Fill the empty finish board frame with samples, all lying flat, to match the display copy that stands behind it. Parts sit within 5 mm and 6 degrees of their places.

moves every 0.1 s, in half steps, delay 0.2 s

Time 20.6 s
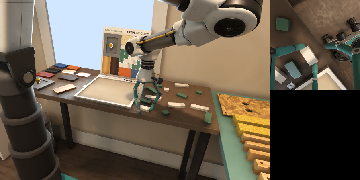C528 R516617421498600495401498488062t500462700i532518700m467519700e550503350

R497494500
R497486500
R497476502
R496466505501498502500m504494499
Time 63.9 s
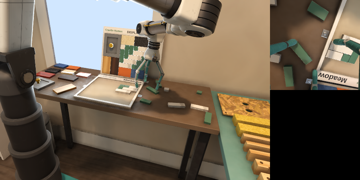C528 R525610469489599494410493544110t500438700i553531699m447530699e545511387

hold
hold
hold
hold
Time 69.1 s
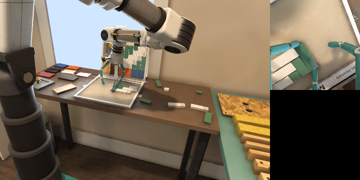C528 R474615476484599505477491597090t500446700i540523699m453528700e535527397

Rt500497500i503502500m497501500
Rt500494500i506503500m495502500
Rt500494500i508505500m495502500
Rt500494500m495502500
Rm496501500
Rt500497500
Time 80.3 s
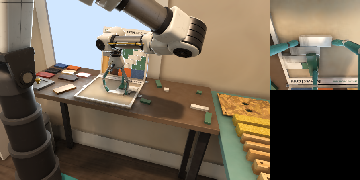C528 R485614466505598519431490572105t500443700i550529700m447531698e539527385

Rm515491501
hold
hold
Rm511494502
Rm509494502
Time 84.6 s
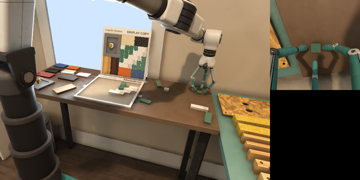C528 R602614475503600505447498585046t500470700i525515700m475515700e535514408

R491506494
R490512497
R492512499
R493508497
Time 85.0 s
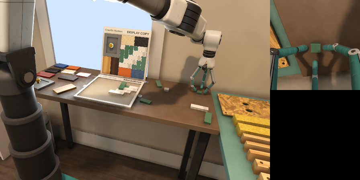C528 R602616475505600508447496585046t500470700i525515700m475515700e538515403

R495500496
hold
hold
Rt500505500i496497500m505497500
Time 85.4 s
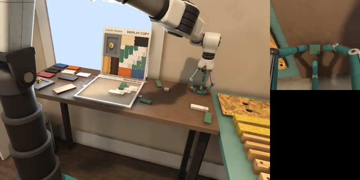C528 R601617475505600508447495585046t500470700i525515700m475515700e537516405

Rt500511500i491494500m509495500
Rt500512500i489494500m510494500
Rt500504499i496497499m505497499
R495494496t500503498i495497498m505497498
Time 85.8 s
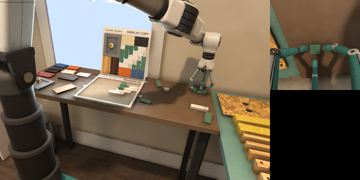C528 R601617475504600508447495585032t500478700i520512700m481511700e536516405

R493486497t500506498i493494498m505497498
R492476496500502500500
R488464494500504500500i495494499
R479462491500510500500
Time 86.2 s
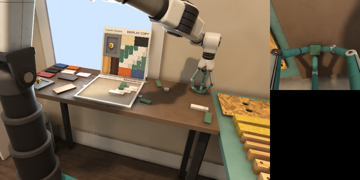C528 R601617475505600508447496585024t500480699i517512699m488507698e537515404

R461464486500520500500
R438474483501528502500e533482432
R414482476501532502500
R395490470500534503500
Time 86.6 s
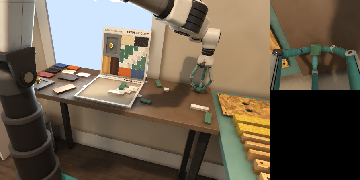C528 R597611474505600507455496589023t500481699i518512700m489506698e543512392

R380496466500536503500
R377498465500538503500i495492498
R374498465500536503500
R374498465500536503500
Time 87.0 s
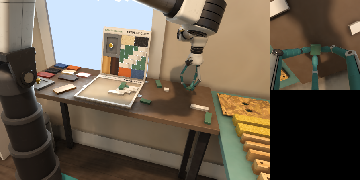C528 R579610469506600506475496597023t500481699i518512700m489506698e548510378

R374498465500536503500
R375498466500536503500
R375498466498536501500e502502482
R375498466498538501500
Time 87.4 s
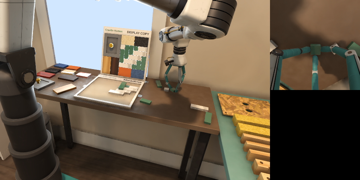C528 R556610462507600505498495600023t500480699i518512700m489506698e549510370

R374498465498538501500
R374498465498536501500
R375498466500536500500
R375498466500536500500
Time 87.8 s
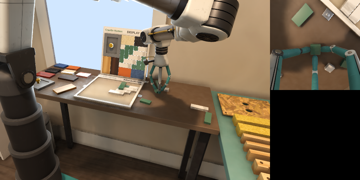C528 R534610456508600503521496598023t500480699i518512700m489506698e548512369

R375498466500536500500
R377498465500536500500
R382498469500536500500e485532523
R391498472500538500500
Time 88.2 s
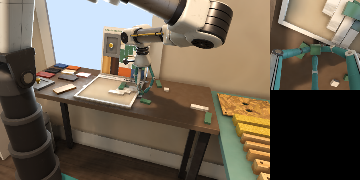C528 R511610450509600501542496591023t500480699i518512700m489506698e546518371

R407498476500538500500
R426500479500534500500
R450502484500530500500
R469504491500522500500
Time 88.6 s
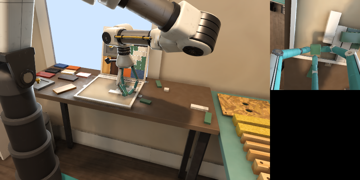C528 R493610445509600499562495578023t500480699i518512700m489506698e542525376

R484504494
hold
hold
hold
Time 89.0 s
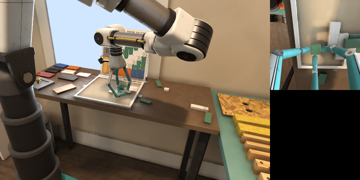C528 R487611444509600498571495570023t500480699i518512700m489506698e541527378

R499502498
R500504497
R500506497
R500506497
R499512498
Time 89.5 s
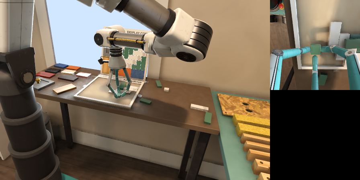C528 R488612443509600498571495570023t500480699i518512700m489506698e541527377

R497518500
R497518500
R497514500t500503499i496495498
Rt500501500i499498500
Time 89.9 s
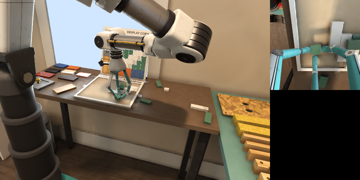C528 R488615443509600498571495570023t500480699i518512700m489506698e540529377

Rt500499500i501500500
Rt500499500i502501500m499501500
Rt500498500i503501500m498501500
Rt500498500i503501500m497502500
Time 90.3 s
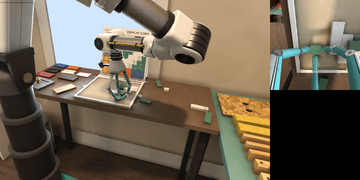C528 R488616443509600498571495570024t500479699i518512700m489506698e540529377

Rt500495500i505502501m496502500
Rt500495500i505502501
Rt500495500i505503501m498501500
Ri505503501
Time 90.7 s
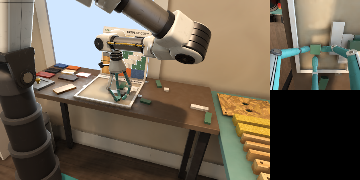C528 R488616443509600498571495570031t500475699i520513699m485509698e540529377

R497498500502500499500i505502501
R498496497515502494500i505502501
R499492491530502491500t500501500
R499488488541500488500t500499500i499498499m495503501
R500488490542500487500t500504499i493495498m499500500
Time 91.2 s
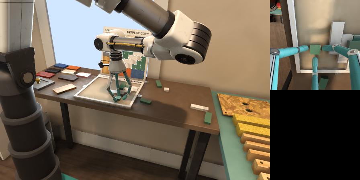C528 R488616443510599503571490569038t500472699i525515700m484509698e540529373

R500490503530500491500i492495498m501500500
R501496512517500496500
R502498523t500498501i501501501m497502501e503492505
R503500525t500499501i503502501m495503501
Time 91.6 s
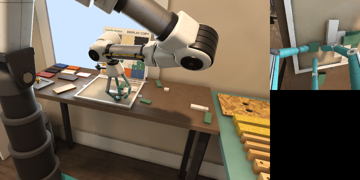C528 R489614444517596524570471565031t500476698i519511698m483510698e541530365

R502498520m495503501
R502498513
R500498507
hold
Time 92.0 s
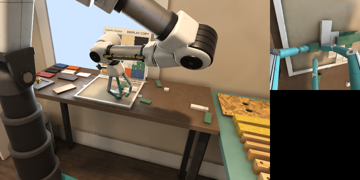C528 R490614448517595526570470565037t500475699i521512699m479512699e541529368

hold
hold
R498490497
R497482495
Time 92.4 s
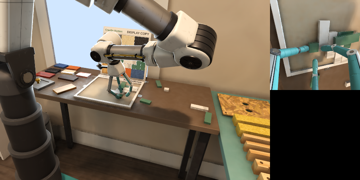C528 R490614449517595526570470565037t500475699i521512699m479513699e541529368

R499472496500504500500
R505464497501508502500t500497500i503502500m497502500
R518460497502516506500t500491500i508505500m492504500
R532460497503524510500t500486500i513507500m488507500
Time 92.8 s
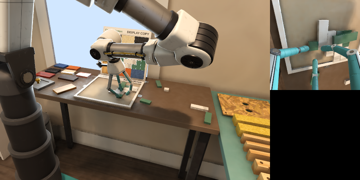C528 R490610448517595526572470563038t500474699i522513699m478513699e542528367

R551474496504532512500t500486500i512507500m488507500
R564488493504536512500
R577498491503536510500i504502500
R583500492503536510500
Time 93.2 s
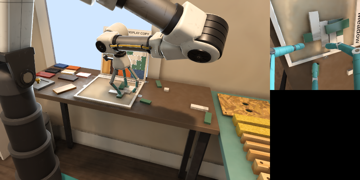C528 R499606448515596525584474549070t500458699i535521699m465521699e545521361

R581504493504536512500
R576510492502536513500
R564514493502536513500
R554518496503536510500
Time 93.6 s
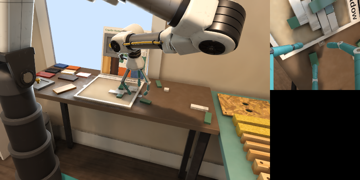C528 R513607446513596523594481528072t500457699i537521699m464521699e547513354

R536516496501532509500
R524512495503524508500
R512504499501514504500
hold
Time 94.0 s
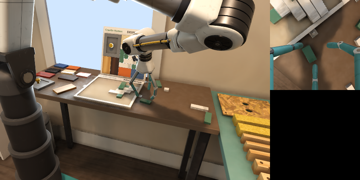C528 R522610446511597522599487508072t500457699i537521699m464521699e548511351

R497498500500502500500
hold
hold
hold
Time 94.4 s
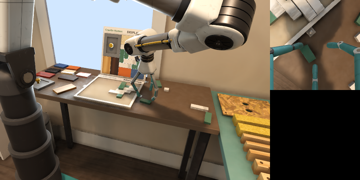C528 R522610446511597521599488505072t500457699i537521699m464521699e548511351

hold
R497510500
R497522500e501502504
R497528500
R499524498
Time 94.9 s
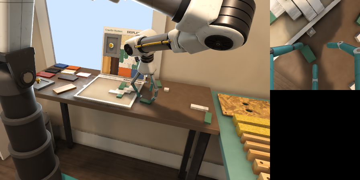C528 R522613445511597521599488505072t500457699i537521699m464521699e548511351

R499516498
R498512497
hold
hold
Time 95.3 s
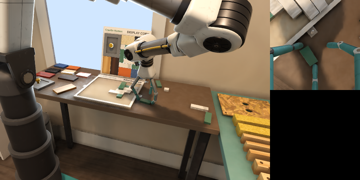C528 R522616446511597521599488505072t500457699i537521699m464521699e547513352

Rt500502500i498499500m502498500
Rt500508500i496498500m504497500
Rt500505500
Rt500504500i496498500m504498500
Rt500499500i496498500m499500500
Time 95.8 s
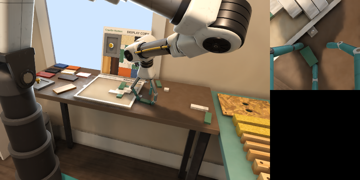C528 R522617445511597521599488505065t500462699i534520699m466520699e547513352

Ri496498500
Rt500501500i499499500m502498500
Rt500505499i496498499m506496499
hold
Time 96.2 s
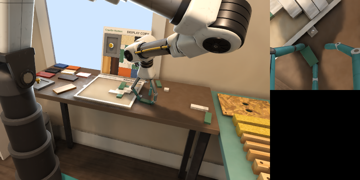C528 R522617445511597521599488505062t500462699i530518699m466520699e547513352

R497490500i496498499
R497482500t500504500m504495500
R497470500500496500500
R497464500497492500500
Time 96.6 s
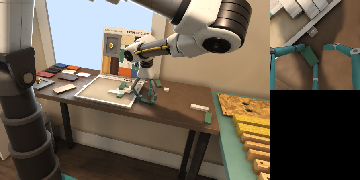C528 R522616445511597521599488505057t500464699i526516698m468520699e548512352

R491464501497480500500
R484472502494470499500
R478482501494462499500
R476490500493458500500
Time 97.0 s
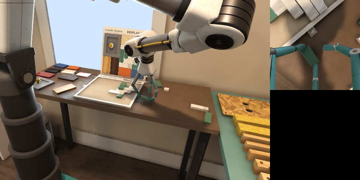C528 R522611446509597521598488513056t500464699i526515698m468520700e548510351

R471496501493456500500
R470496502494456499500
R467498502496458501500
R467496502496458501500
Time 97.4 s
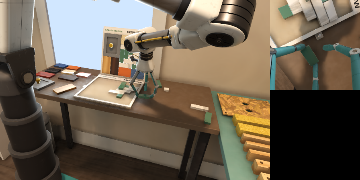C528 R517609446504598518591489539056t500464699i526515698m468520700e548510353

R467498502496458501500m504494499
R467498502496456501500
R467498499497456502500
R468498501497456502500
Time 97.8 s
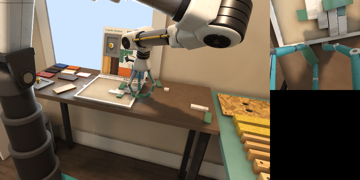C528 R511609446499599516578490562057t500464699i526515698m468520700e548511356

R468498501498456501500
R467498502500456503500
R467498502500458503500e502494513
R467496502500458503500
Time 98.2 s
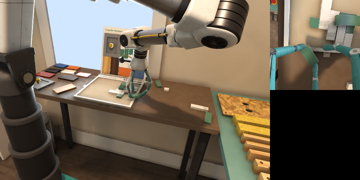C528 R505610446494599514557492581057t500464699i526515698m468520700e548512358

R468496501500458503500
R468498501502456503500
R468498501502456503500
R467498502502456503500
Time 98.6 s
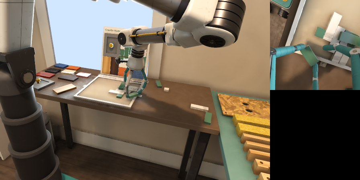C528 R499609446488599511534493594057t500464699i526515698m468520700e548512361

R468498501502458503500
R471498501503458505500
R476500500503458505500
R478502501505458504500
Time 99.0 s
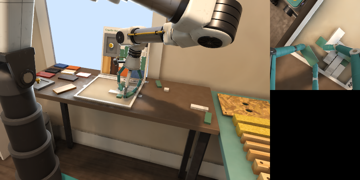C528 R494610447483598509507492599057t500464699i526515698m468520700e548513363

R483504500505462504500
R488502501503470505500
R494500499502482503500
hold
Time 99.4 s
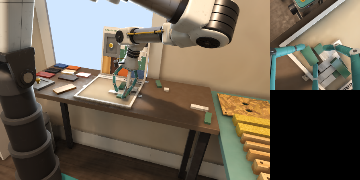C528 R490610447478597507482489598057t500464699i526515698m468520700e548513365

hold
hold
R498504497
R498508497
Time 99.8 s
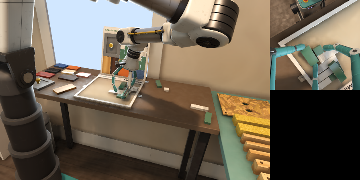C528 R490610447477597507477488597057t500464699i526515698m468520700e548513365

R498516497
R497520500
R494518499
R494514499t500503500m503495499
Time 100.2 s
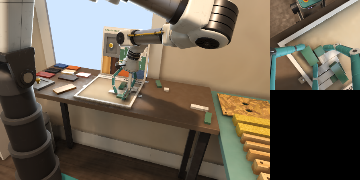C528 R490613447477597507477488597057t500464699i526515698m468520700e547515365

Rt500501500m501498500
Rt500499500i501500500m499500500
Rt500499500i501501500m499501500
Rt500498500i502501500m498501500
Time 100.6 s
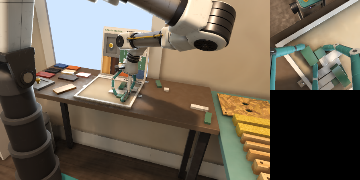C528 R489615447477597507477488597058t500463699i526515698m467520699e547516365

Rt500497500i503502500m497501500
Rt500495500i504502500m496502500
Rt500495500m495502500
Rt500495500m495502500
hold
R499500498502500499500
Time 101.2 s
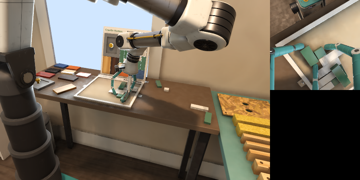C528 R489615447477597507477488597067t500459699i530518698m464522699e547516365

R498496497509500496500
R497490495518500494500m498501501
R494488495524500493500m501500500
R493486497527498493500m503498500
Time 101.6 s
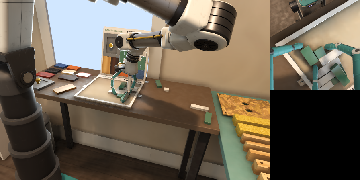C528 R490615447479597511477484596070t500457699i531518698m461523699e547515363

R495490506t500502500i503502500
R499494516509500499500i504502501
R504498522i504502501m501499500
R505498524t500501500
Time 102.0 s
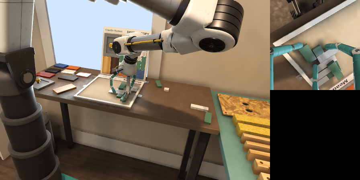C528 R489613448482596522475474593069t500458699i533519698m464522699e547514359

R502498520
R500498514
R499498508
hold
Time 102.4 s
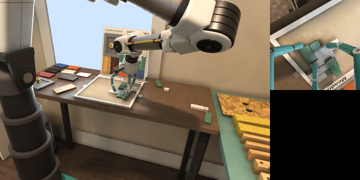C528 R490613452482596522476473593070t500458699i535520699m464521699e547515361

R497498500502500499500
hold
R499498498t500501500
R499496498
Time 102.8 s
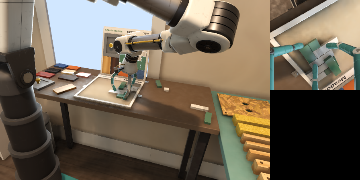C528 R491613453482596523476473593070t500458699i535520699m464521699e547516361

R498490497
R495482496
R499472498499502498500
R505466504497506500500t500497500i503502500m498501500
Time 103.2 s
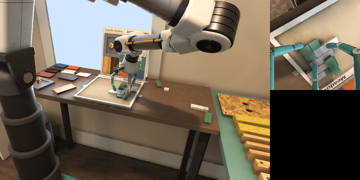C528 R491612452482596523476473593069t500459699i535520699m464521699e547515361

R522462516492514499500t500491500i508505500m493504500
R538464532489522498500t500486500i513507500m488506500
R561476550488526497500t500484500i515509500m485508500e504488536
R579492562488528497500t500488500i511506500m489506500
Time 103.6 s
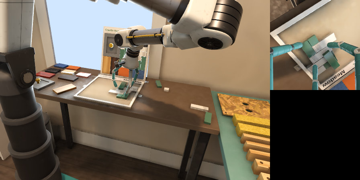C528 R494606455484597521483477596086t500450699i542524699m458525700e548513363

R593500571488530497500
R599502577488532497500i502501500
R601502580487532495500
R603502579488530494500
